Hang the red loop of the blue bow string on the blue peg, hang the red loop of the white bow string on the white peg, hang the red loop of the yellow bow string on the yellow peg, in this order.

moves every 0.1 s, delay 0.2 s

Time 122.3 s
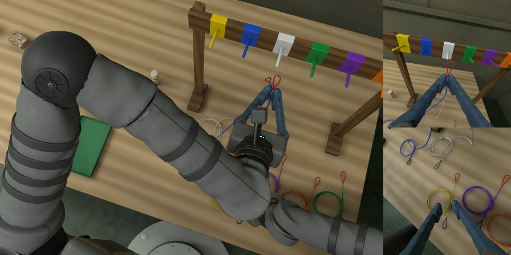C573 R530773282471590534591514540026e616676229 L539682324531541586594500466001e456612304

hold
hold
hold
hold
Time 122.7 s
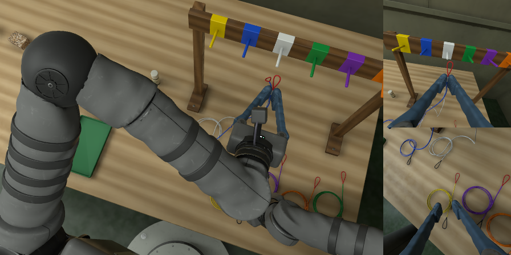C573 R530773282471590534591514540026e616676229 L539682324531541586594500466001e456612304

hold
hold
hold
hold
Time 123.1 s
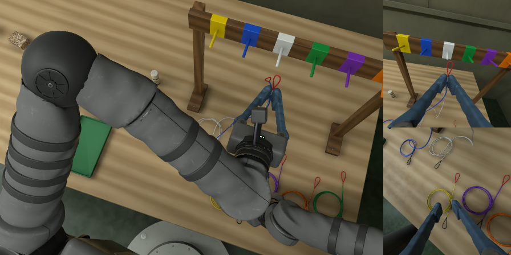C573 R530773282471590534591514540026e616676229 L539682324531541586594500466001e456612304

hold
hold
hold
L495509497497500501500
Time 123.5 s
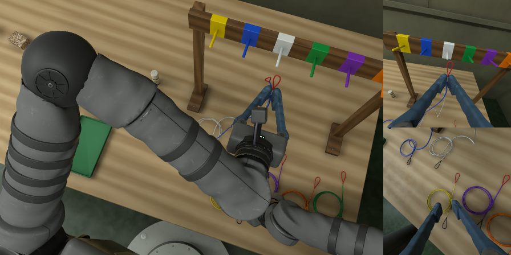C573 R530773282471590534591514540026e616676229 L539682324531541586594500466001e456612304

L490520494493499502500
L482537490487498504500
L476550488483497506500
L473562492480496507500
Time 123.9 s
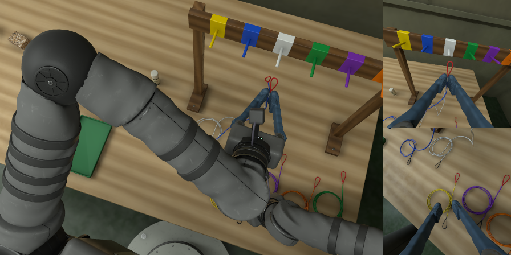C573 R530773282471590534591514540026e616676229 L536687323530546584594499466001e455614306

L473568498480496507500
L476571508481495506500
L479572516482495505500
L482571524485495504500e487547534
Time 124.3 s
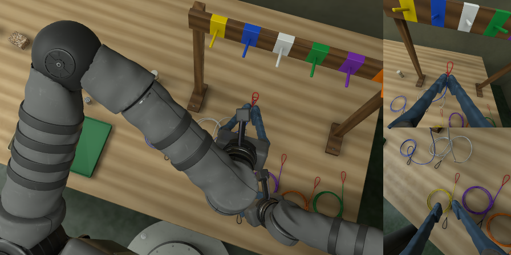C573 R530773282471590534591514540026e617676229 L528706322523564574596500470001e454625316

L485569530487496503500e486547532
L488565535489496502500e486545528
L491562539491496502500
L494557541493497501500
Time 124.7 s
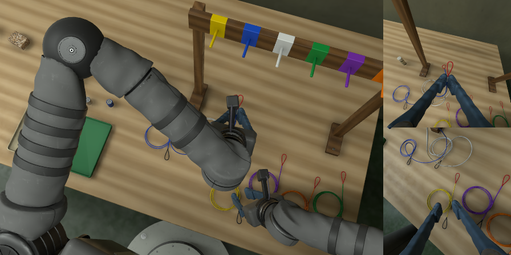C573 R530773282471590534591514540026e617676229 L524727330516575564597500475000e450639326

L495553542495497501500
L497550541496498500500
L497547539496498500500
L498546535496498500500
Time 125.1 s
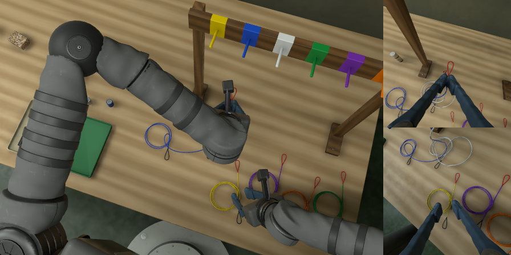C573 R530773282471590534591514540026e616676229 L522744343512580559598500479000e447652333

L499544531496499501500
R500499503500503499500 L500542523494500501500
R499497507501505499500 L501540514492502501500
R498495513501509498500 L501534505489503501500
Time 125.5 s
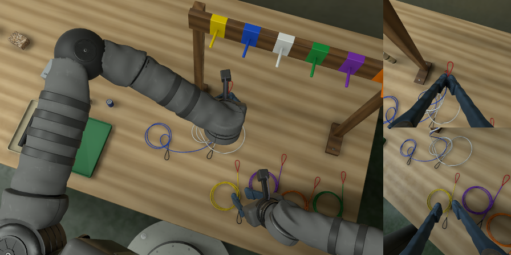C573 R530773282471590534591514539026e616676229 L522758353511583555598500481001e445663336

R498494518502512497500 L501529498488505502500
R498493522502516496500 L502524493486506503500
R498492525502518496500 L501522489484507503500
R498491526502519495500 L502521486482508504500
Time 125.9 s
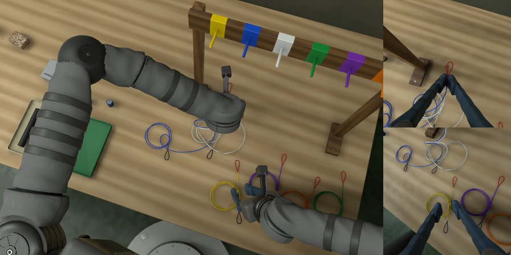C573 R530771287478590538595511529026e614677234 L522768353510589545597500477001e443671337

R498490527501520495500 L501521484480508505500
R497490527501520495500 L502520484479509506500
R497490527501520495500 L502519484479510507500
R498491526501519495500 L502518484479510507500
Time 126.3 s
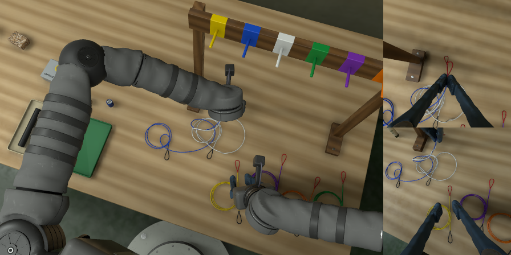C573 R529769295491590542599506509026e609677244 L523775349508596526595501469000e442676337

R498492523501517496500 L502516485480509507500
R498493519501514496500 L502513487483508506500
R498495514500511497500 L502509490486506505500
R499497509 L501506493491504503500
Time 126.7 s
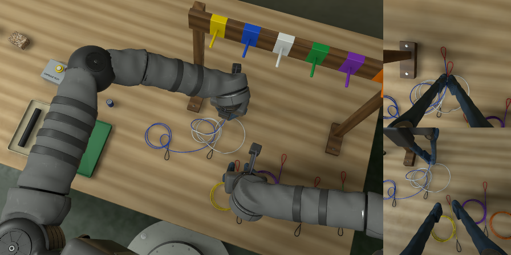C573 R529766302503590543599502490026e602676254 L523780345502600505591500459001e446680336

hold
R500499502
hold
hold
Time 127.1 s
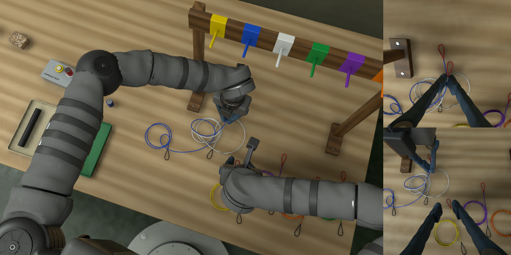C573 R529765305507590543599500484026e599675257 L523781343499600497590500456001e448682336

hold
R498500505501503500500
R494501510501507500500
R490501518502512500500
R486501523502515500500
R485501527502518499500
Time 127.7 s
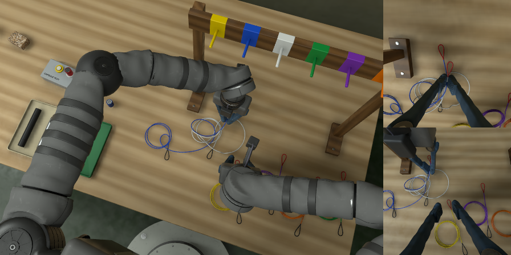C573 R528765306509590543598500481026e596676260 L523781343499600497590500456001e448682336

R483502528502519499500e461500531
R483502529502520499500e457496531
R483503530502520499500e456496529
R483504531502520499500e455496527
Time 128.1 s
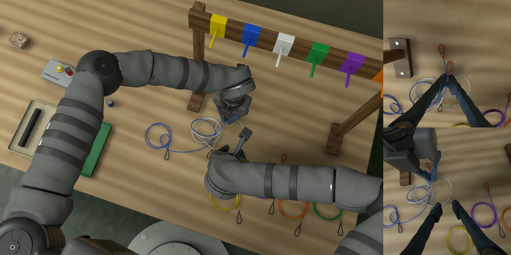C573 R523766314517589542593500463026e586677269 L523781343499600497590500456001e448682336

R484507532502520499500e454497525
R486514532502517499500
R490521532502515499500
R494527527501510500500
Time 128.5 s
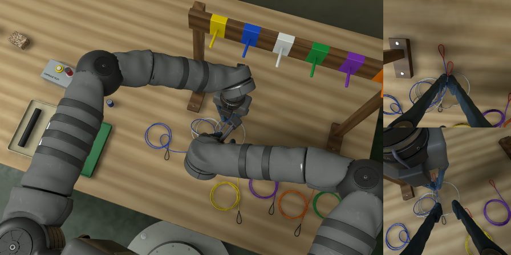C573 R519768324527588539583499444026e572676277 L523781343499600497590500456001e448682336

R498529521501506500500
R501528514
R503524509
R502517505
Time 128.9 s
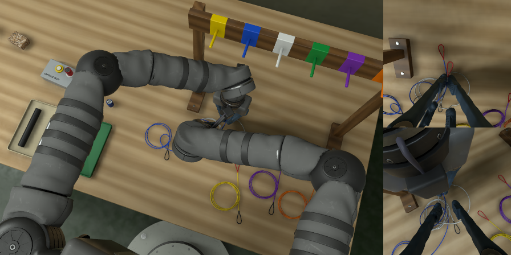C573 R517775332532588536576499435026e565682280 L523781343499600497590500456001e448682336

hold
R501504501500500500500
hold
hold
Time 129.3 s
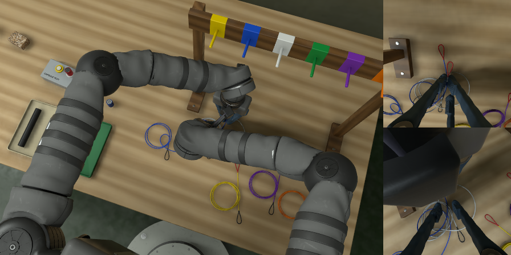C573 R517781334532587537576500435026e564685280 L523781343499600497590500456001e448682336

hold
hold
R500500500500500500474
hold
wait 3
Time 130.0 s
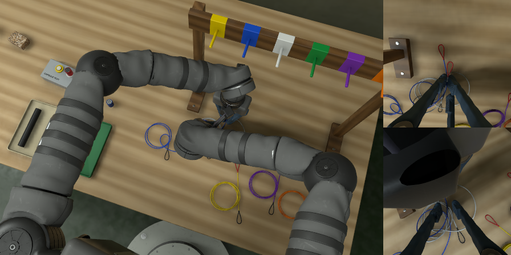C573 R518781334532587536576500435022e564685280 L523781343499600497590500456001e448682336

hold
hold
hold
hold
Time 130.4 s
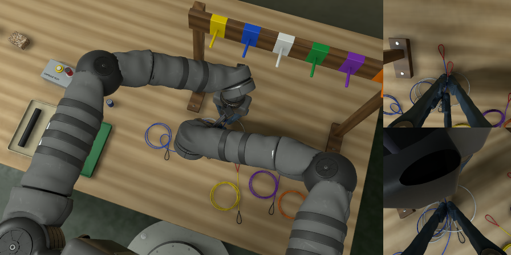C573 R518781334532587536576500435001e564685280 L523781343499600497590500456001e448682336

hold
hold
hold
L500500500500501500500
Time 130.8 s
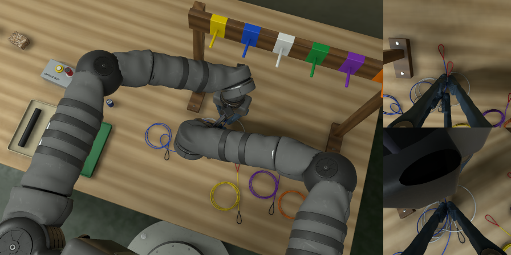C573 R518781334532587536576500435001e564685280 L523781343499600497590500456001e448682336

L501500499500503500500
L502501499500506500500
L504501498500510500500
L504502498500513500500
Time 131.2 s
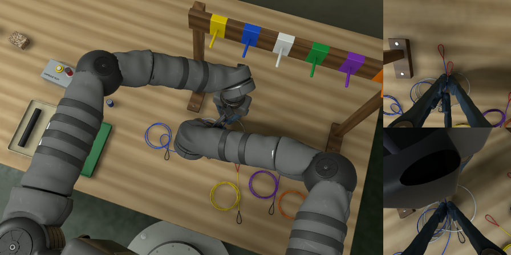C573 R518781334532587536576500435001e564685280 L523781343499600497589500454001e448682336

L505502498500515500500
L505502498500517500500
L505503498500518500500
L505503497500518500500
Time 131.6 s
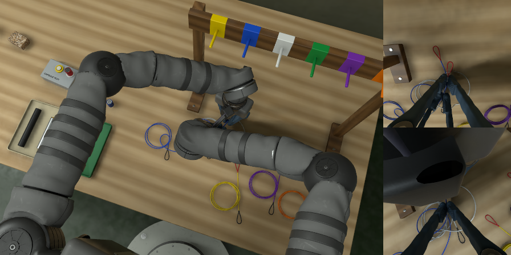C573 R518781334532587536576500435001e564685280 L525782342498600497581500442001e450682335

L505503497500518500500
L505503496500517500500
L505503497501517500500
L505503497501516500500
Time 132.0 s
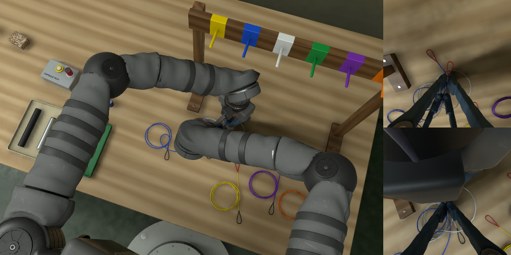C573 R518781334532587537576499434001e564685280 L526783341497600497569500427001e453683334

L505503497501514499500
L504502497500512500500
L503502498
hold
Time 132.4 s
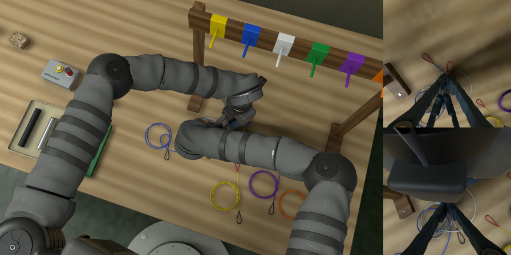C573 R518781334532587536575499434001e564685280 L527784340497600498556500417001e454682334

L502500500500502500500
R498499500 L501500500
hold
hold
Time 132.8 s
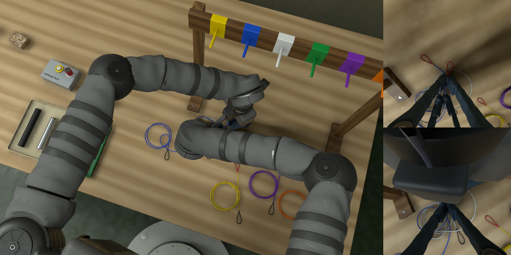C573 R518781334532587536575499434001e564685280 L528784339497600498553500415001e455683334

hold
hold
hold
hold
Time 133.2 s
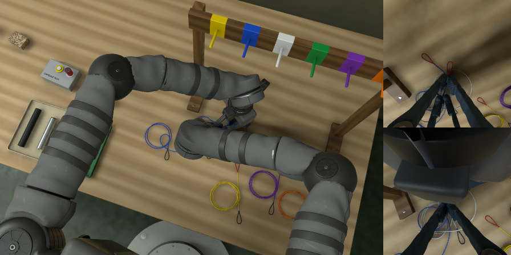C573 R518781334532587536575499434001e564685280 L528784339497600498553500415001e455683334

hold
hold
hold
hold
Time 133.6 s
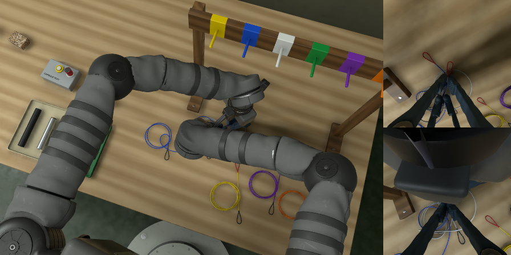C573 R518781334532587536575499434001e564685280 L528784339497600498553500415001e455683334

hold
hold
hold
hold
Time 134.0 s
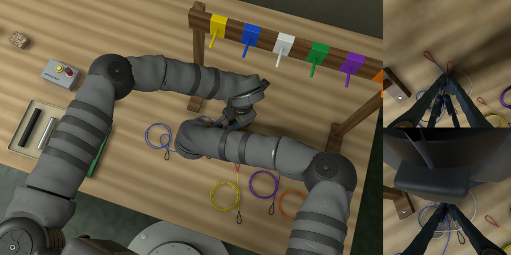C573 R518781334532587536575499434001e564685280 L528784339497600498553500415001e455683334

hold
hold
hold
hold
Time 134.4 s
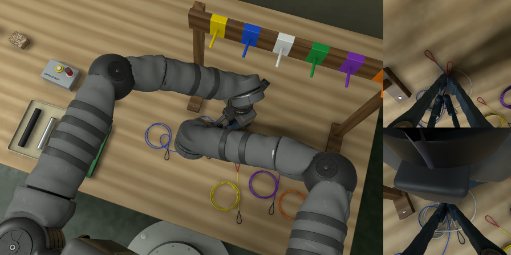C573 R518781334532587536575499434001e564685280 L528784339497600498553500415001e455683334

hold
hold
hold
hold
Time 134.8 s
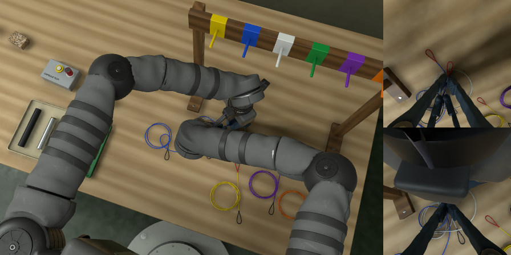C573 R518781334532587536575499434001e564685280 L528784339497600498553500415001e455683334

hold
hold
hold
hold
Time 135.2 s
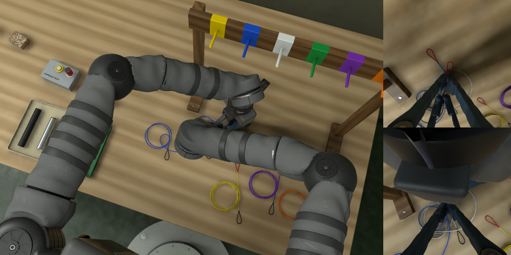C573 R518781334532587536575499434001e564685280 L528784339497600498553500415001e455683334

hold
hold
hold
hold
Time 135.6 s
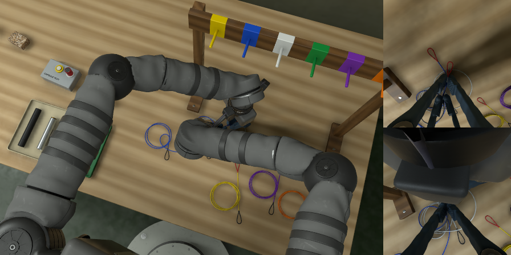C573 R518781334532587536575499434001e564685280 L528784339497600498553500415001e455683334

hold
hold
hold
hold
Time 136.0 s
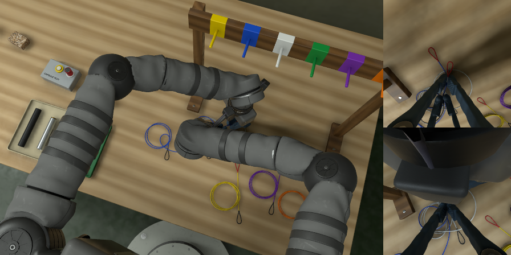C573 R518781334532587536575499434001e564685280 L528784339497600498553500415001e455682334

hold
hold
hold
hold
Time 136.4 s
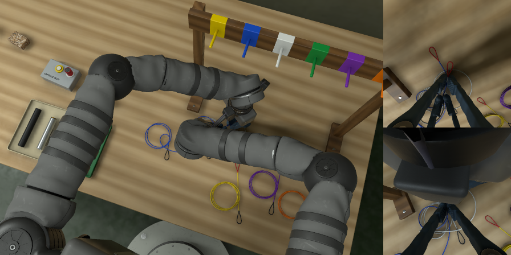C573 R518781334532587536575499434001e564685280 L528784339497600498553500415001e455682334

hold
hold
hold
hold
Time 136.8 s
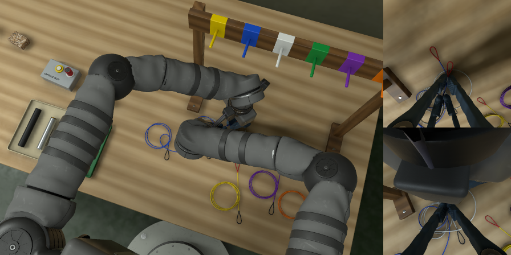C573 R518781334532587536575499434001e564685280 L528784339497600498553500415001e455682334

L501500501500500499511
hold
hold
hold
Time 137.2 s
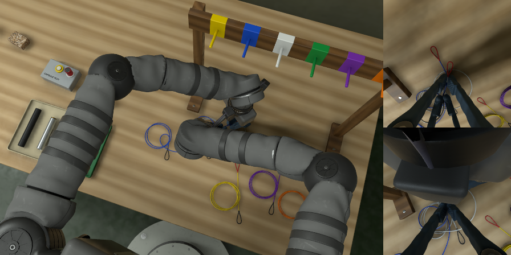C573 R518781334532587536575499434001e564685280 L528784339497600498552500415001e455683334

hold
hold
hold
hold
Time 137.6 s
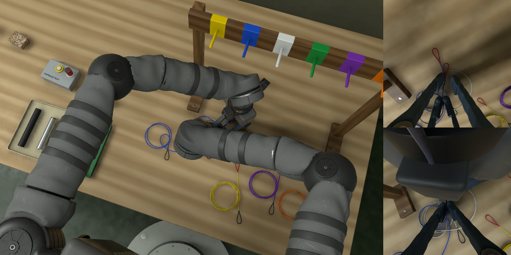C573 R517781334532587536576500435001e564685280 L528784340497600498552500415017e455683334

L499499500500499500500
L499493501500496500500
L498486502500492500500
L497482504500487500500
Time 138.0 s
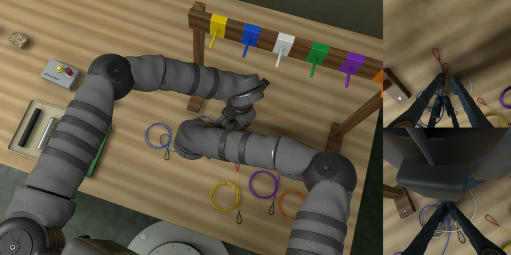C573 R518781334532587536576500435001e564685280 L528783340497600498553500415017e454682334

L496482505500482500500
R498499498500499500500 L495486507500479500500
R497498495501498500500 L493490507500477501500
R494496492501497500500 L493492508500476501500e493494502
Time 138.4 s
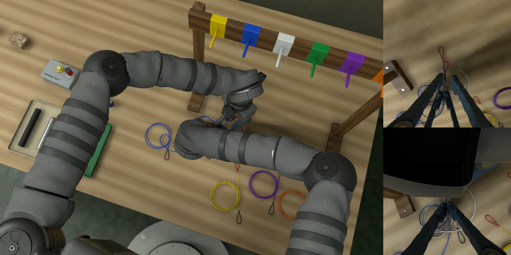C573 R517781334532587537576500435001e564685280 L527778341498600498566500425017e452679335

R493495489501495499500 L493494508500476500500e493495502
R492494488501495499500 L494494508500477500500
R491494487501494499500 L493495508500478500500
R492494488501495499500 L494496507500480500500
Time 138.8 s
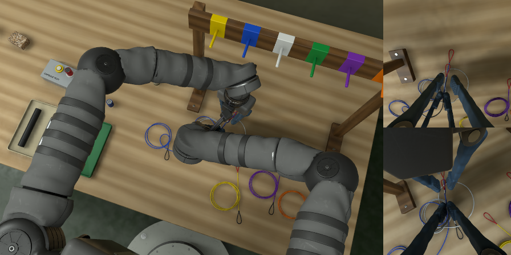C573 R516779331531587539578500438001e565684280 L525776343498600497583500444017e450678335

R493495490501495499500 L495497505500484500500
R495496493 L497498503500489500500
hold
hold
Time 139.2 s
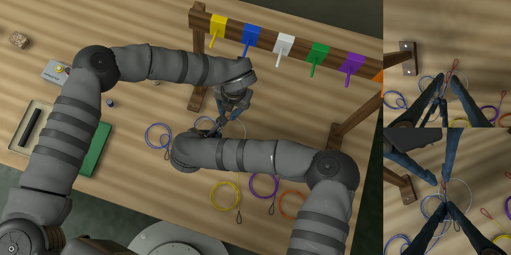C573 R513778328530586542582500442001e564682280 L523775345499600497592500460017e448678336

hold
hold
hold
hold
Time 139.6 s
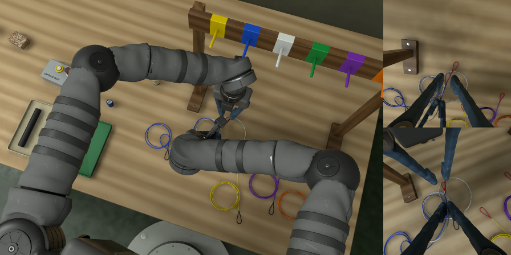C573 R513777328530586542582500443001e564681280 L523775345499600497593500463017e447678336

hold
hold
hold
hold
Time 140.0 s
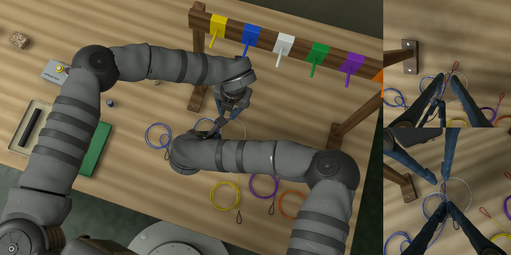C573 R513777328530586542582500443001e564681280 L523775345499600497593500463017e447678336

hold
hold
hold
hold
